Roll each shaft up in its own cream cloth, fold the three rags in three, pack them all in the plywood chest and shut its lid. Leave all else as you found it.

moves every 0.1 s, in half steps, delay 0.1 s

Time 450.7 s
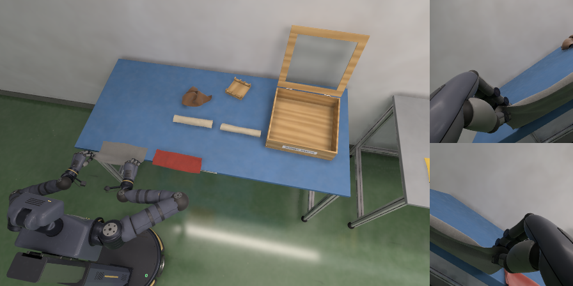C562 R368854406502571571507429570000t515538626i522552626m503550627r487547622l472549609e444826341 L305853419525571566479571433000t516462625i524451625m505453626r488453622l472451609e211860358

R498496499497500500500 L500492497494500501500
R498492499496500502500 L499484494489500501500
R500494500496500502500 L499488494
hold
hold
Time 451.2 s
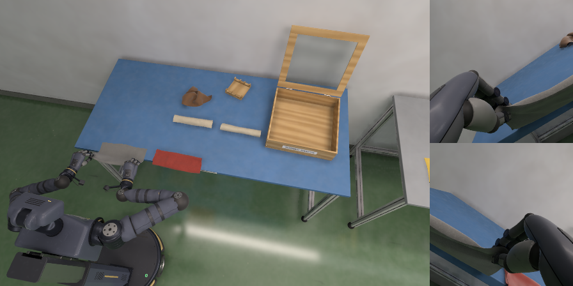C562 R367853406502572569508431572000t515538626i522552626m503550627r487547622l472549609e444825341 L305852418525574563479567429000t516462625i524451625m505453626r488453622l472451609e211859360

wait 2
R504494511488500503500 L502494514488500503500
R506488522476500504500 L505488526475500506500
R508486529471500505500 L507486531469500507500
R508488529469500507500 L506488528469500507500
R506488528471500508500e501460506 L506488528471500508500
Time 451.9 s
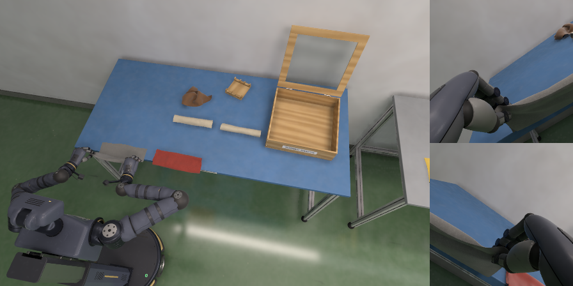C562 R368851409500582558510443581000t515538626i522552626m503550627r487547622l472549609e445819342 L306850422522583551477555420000t516462625i524451625m505453626r488453622l473451609e215855367

R505490526471500508500 L506490528471500508500
R506496528469500507500 L506496528471500505500
R506502528471500505500 L506502528471500505500
R505502526472500506500 L505506526471500508500
R505504526471500508500 L505506526471500508500
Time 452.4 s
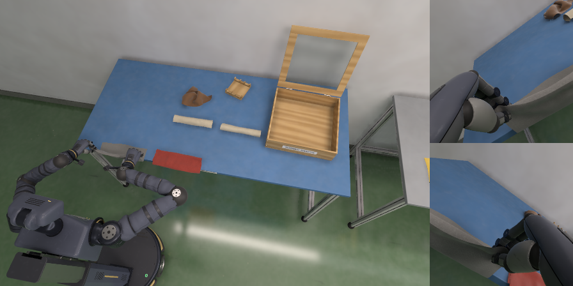C562 R370850417494595530513471595000t515538626i522552626m503550627r487547622l472549609e443810345 L307850429517596523474527407000t516462625i524451625m505453626r488453622l473451609e224848380

R506504528471500508500 L506504528472500506500
R508506526472500506500 L506504528472500506500
R508506526472500506500e484484521 L506506528471498505500e518490516
R506508528469500507500 L506510528471498505500e532476525
R506514528469500507500 L506514525471500508500
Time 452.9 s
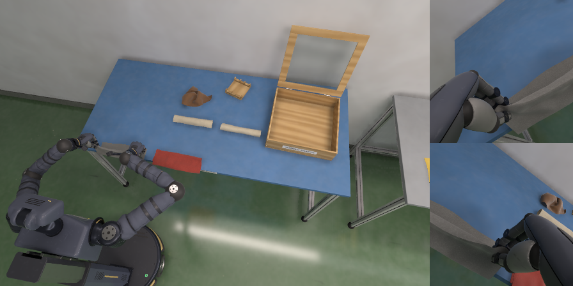C562 R371852423488599503514499599000t515538626i522552626m503550627r487547622l472549609e439807351 L308851436512599495474499404000t516462625i524451625m505453626r488453622l473451609e233843387

R506520525472500506500 L506522525471500508500
R506526525472500506500 L506526525472500506500
R504530524472500506500 L506530522472500506500
R506530522472500506500 L504530521472500506500
R506530522471500505500 L503532522472500506500
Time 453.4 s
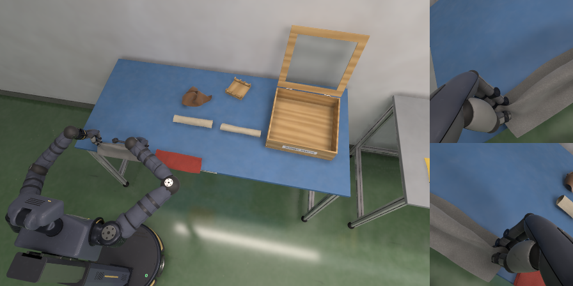C562 R372858429483596478513524596000t515539626i522552626m503550627r487547622l472549609e434808357 L309857441506595471474473407000t516462625i524451625m505453626r488453622l473451609e241840391

R506530525471500505500 L504530524472500506500
R506530522474500508500 L504528521472500506500
R503518512485500503500 L503518512484500505500
hold
hold
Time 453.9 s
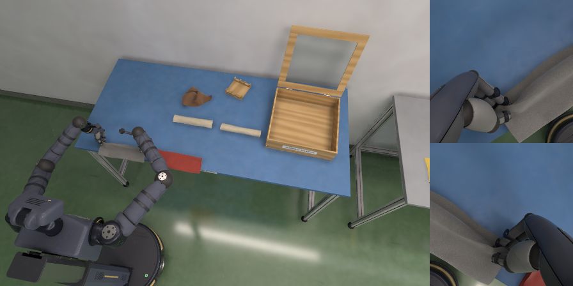C562 R373865434479587455511548587000t515539626i522552626m503550627r487547622l472549609e425812365 L310865446501585448476450417000t516462625i524451625m505453626r488453622l473451609e251837395

hold
hold
hold
hold
hold
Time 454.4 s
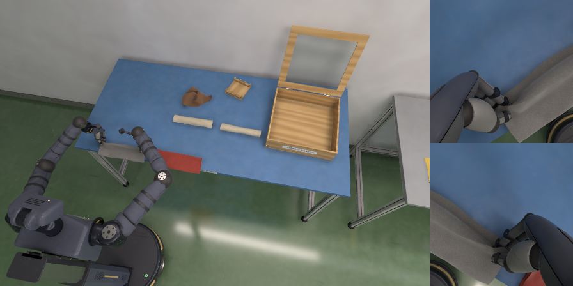C562 R373865433479587456511547588000t515539626i522552626m503550627r487547622l472549609e425812365 L310865445501586449476450417000t516462625i524451625m505453626r488453622l473451609e251837395

Rt501522492m501492496 Lt501481493m500505497
R500500500499500502500t501514495i498495498m501498498r500505500l499505501 Lt500488496i497505498m499499499r499495500l499495501
Rt500498498i499507500m500510499r499513500l499511501 Lt500502498i498493500m499489499r500490500l497487501
Rt500488499i499515500m500516499r499522502l500517501 Lt499512499i497483500m500484500r499481500l499482501
Rt500485499i499514499m500514499r500517501 Lt500515500i499482500m501480501r500485500l501483500
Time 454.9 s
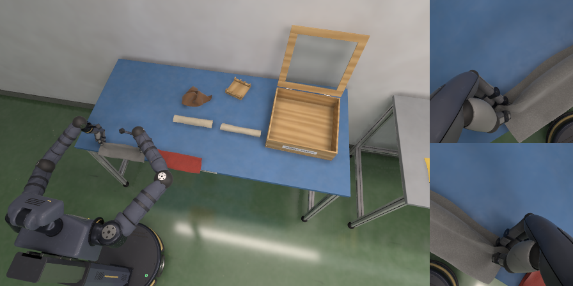C562 R373865433478587455511547587000t515539625i522554626m504553626r487552622l471554610e425812365 L310864445501586449476450416000t515461624i523449626m504450625r487449622l471446610e251837395

Ri500511499m500511499r501510499 Li498485500m500487501r500491499l503493499
Rm500505500l501506499 Lt500505501i499494500m500494500r500495500l501495499
Rt500499500 Li499499500
Li500501500
Lt500499500
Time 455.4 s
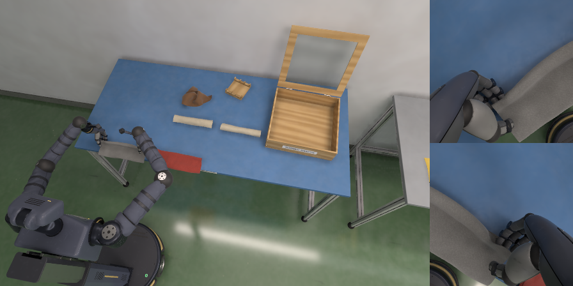C562 R373865433478587455511547587029t515525624i521569625m504569625r487569621l473570609e425812365 L310864445501586449476450416029t515475625i521431626m504432625r487432622l472429609e251837395

hold
hold
R503492512 L503492512
R506482525e486486512 L506484525
R508478529 L508480529
R506480528501500498500 L506480528
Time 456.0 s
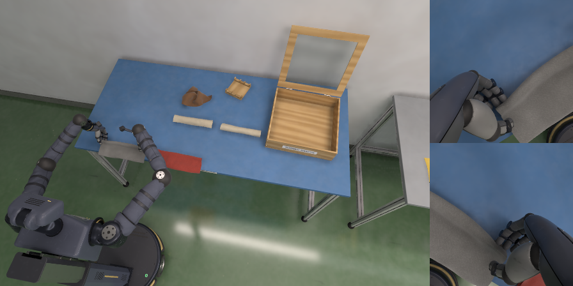C562 R374862438478587455511548587028t515525624i521569625m504569626r487569621l473571609e422810367 L311862450501586449476450417028t515475625i521432625m504432625r487432622l472429609e255833397

R504476521506500499500 L506476522506500499500
R503470515511500499500 L503470515512500497500
R504464508515500497500 L501466508515500497500
R500462503516500495500 L501462506516500495500
R499464502518500496500 L500464503518500496500
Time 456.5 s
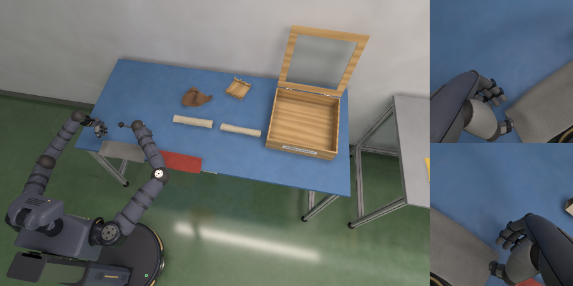C562 R375854442480591465511538592028t515525624i521569625m504569626r487569621l473571609e422806367 L312854454503591458475460412028t515475625i521432625m504432625r487432622l472429609e255830398

R500464503519500495500 L500464503518500496500
R500464503519500495500 L502464501519500495500
R502466501517500498500 L500466503516500495500
R500480500510500497500e509484489 L499480502510500497500
Re502490497 Le494496501
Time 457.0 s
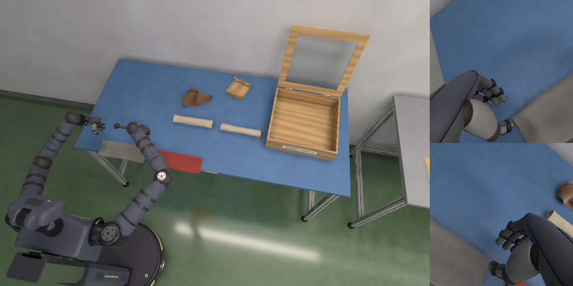C562 R375845443483596479513523597028t515525624i521569625m504569626r487569621l473571609e426802363 L312845455506596472474475407028t515475625i521432625m504432625r487432622l472429609e251829397

R500500500500500500500
hold
hold
hold
R498494496504486501500t500494500i500505500m500506499r500506500l500506500 L499492492507504498500t500506500i500494500m500494500r500493500l500494500
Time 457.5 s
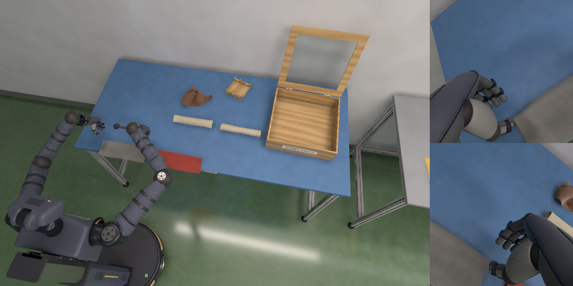C562 R375845443483596479513523597028t515525624i521569625m504569626r487569621l473571609e427802363 L312845455506596472474475407028t515475625i521432625m504432625r487432622l472429609e250829397

R495488491507472501500 L496486482515510494500
R494484488510468500500m500505500 L494484478518512494500
R491484488510466500500 L496484479518512494500
R493484489510466500500 L498484480518512494500
R493486489510466500500 L496486479516512495500
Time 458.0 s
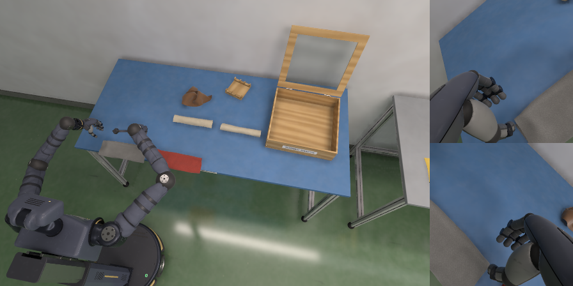C562 R374842440489598484484514598040t515520624i521574625m504575625r487575621l473577609e430804360 L312841451509599487463491407040t515480625i521426626m504426625r487425622l472423609e242833394

R494486488512468501500 L496486479516512495500
R494484488512468501500 L496486479518512494500
R494484488510466500500e509502492 L496486479516512492500
R495486491510466500500e506500492 L496484479516514492500
R495486491510468500500e506502492 L495486481518512494500e473512486
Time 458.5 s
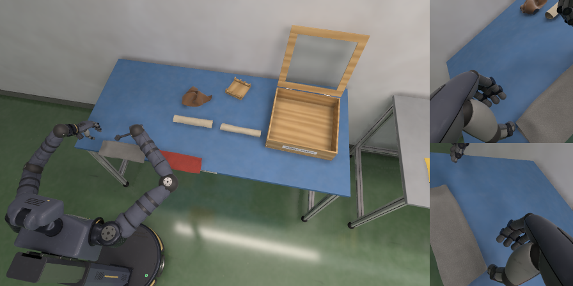C562 R372838438492599491453504588040t515520624i521574625m504575625r487575621l473577609e433805357 L311837446514599502453509412040t515480625i521426626m504426625r487425622l472423609e234837391

R496486489509468502500 L496488479516512495500
R494482488509466502500 L498482480518512494500
R495488486510466500500 L496488479518512494500
R496486489510468500500 L495486481516512495500
R495486491510468500500 L495486481515512494500
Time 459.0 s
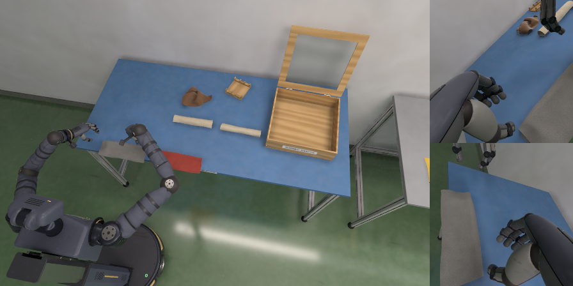C562 R371834435493600498428496570040t515520624i521574625m504575625r487575621l473577609e434807356 L310833441520596517444526421040t515480625i521426626m504426625r487425622l472423609e227839386

R493486489510466500500 L496486479516514492500
R494486488510466500500 L495486481518514494500
R494486488510468500500 L495486481518512494500
R496486489510470500500 L496488482515510494500
R498490493504480501500 L499492489510506497500
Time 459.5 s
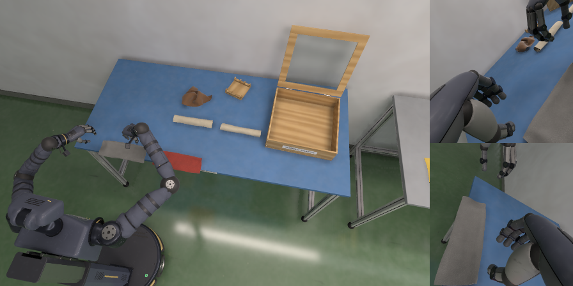C562 R370830432493600506412491546040t515520624i521574625m504575625r487575621l473577609e434809357 L309830436528592529438540432040t515480624i521426626m504426625r487425622l472423609e222842382

hold
R500500500500500500500
hold
hold
hold
B501500496
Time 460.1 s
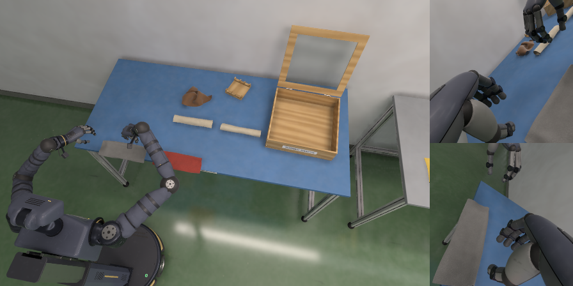C562 R370829432492599507409490541040t515520624i521574625m504575625r487575621l473577609e434809357 L309829436529591531437542435040t515480625i521426626m504426625r487425622l472423609e220843380

B502500489
L500500500 B504500480
L503500500500502500500 B506500472
R503500500 B507500464
B508500457
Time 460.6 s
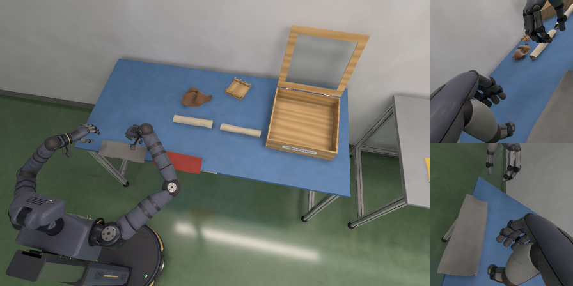C562 R379829430493600507412490547040t515520624i521574625m504575625r487575621l473577609e439809349 L320829438531591528432542440040t515480624i521426626m504426625r487425622l472423609e228843390

B510500450
R501500498 L501500498 B512499444
L503500500 B513499438
R503500500 B513499434
B514499430
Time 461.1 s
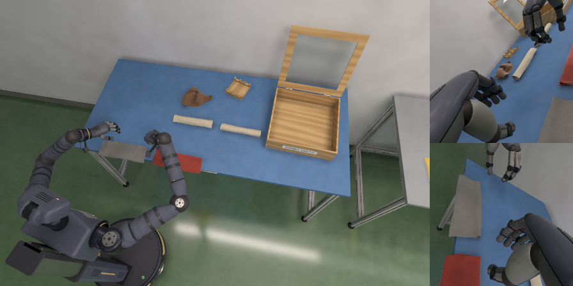C562 R409830419494600508424490564040t515520624i521574625m504575625r487575621l473577609e451809327 L352829440536591521421542455040t515480624i521426626m504426625r487425622l472423609e254843413

B515499426
R501500498 L501500498 B516499422
B517499420
B517499419
B517499418
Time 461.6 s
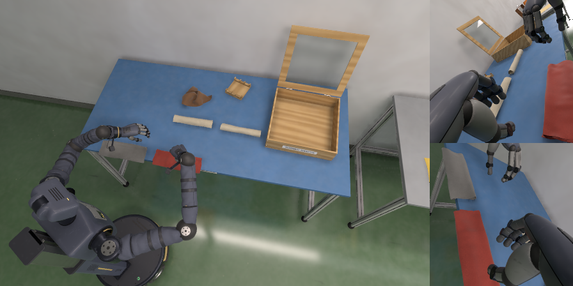C562 R441829398497600509443490582040t515520624i521574625m504575625r487575621l473577609e457809301 L391829432540591511412542477040t515480624i521426626m504426625r487425622l472423609e286843431

B516499417
B516499418
B516499421
B516499423
B515499426
